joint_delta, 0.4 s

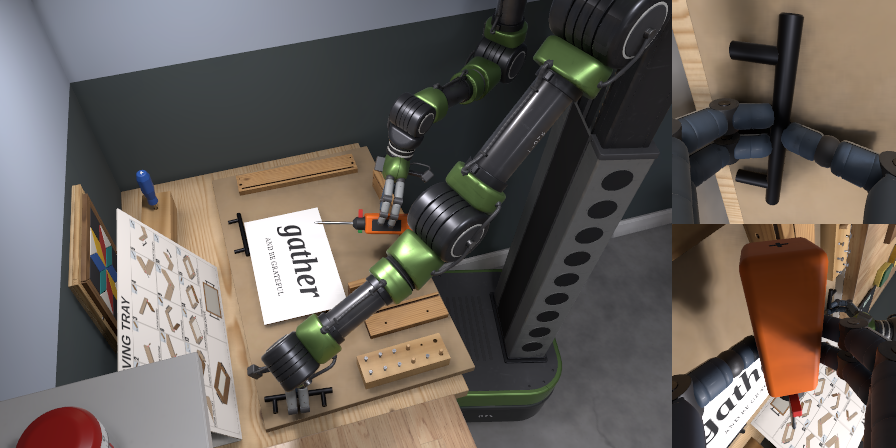R joints -46 -8 110 -4 -86 -38, 365 134 993, 23 75 -62, -9 65 75, 35, tips 0 -24 143, 12 28 147, -12 29 147. L joints 33 35 37 29 -87 59, 557 482 865, -1 14 -99, 13 -98 -14, 4, tips 0 7 125, 12 -14 129, -12 -14 129. Torso joints 784. Base. Camera 460 941 1951, 1 -64 -77, -100 1 -3

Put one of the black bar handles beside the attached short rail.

R499498504499499501485t500534482i500468488m500468488 L502470584500451525496t500484489i500515492m500515493 B500500500
